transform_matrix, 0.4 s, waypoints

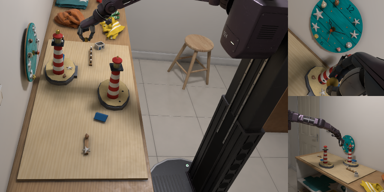R 614 -385 274, 0 0 -100, 100 -4 0, 13, tips 13 27 104, 20 53 105, 5 54 105, -9 36 47, -18 35 43. Base. Camera 738 882 1032, -27 -72 -64, -96 21 17
matrix: 0.040 0.999 0.000 0.614 0.999 -0.040 0.004 -0.385 0.004 0.000 -1.000 0.274; gripper: 0.013; thumb: 0.013 0.027 0.104; index: 0.020 0.053 0.105; middle: 0.005 0.054 0.105; ring: -0.009 0.036 0.047; little: -0.018 0.035 0.043
base: 0.000 0.000 0.000

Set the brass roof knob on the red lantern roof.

matrix: 0.040 0.999 -0.001 0.614 0.999 -0.040 0.006 -0.385 0.006 -0.001 -1.000 0.274; gripper: 0.000; thumb: 0.015 0.040 0.100; index: 0.019 0.045 0.103; middle: 0.005 0.046 0.102; ring: -0.009 0.035 0.047
base: 0.008 0.089 -0.042
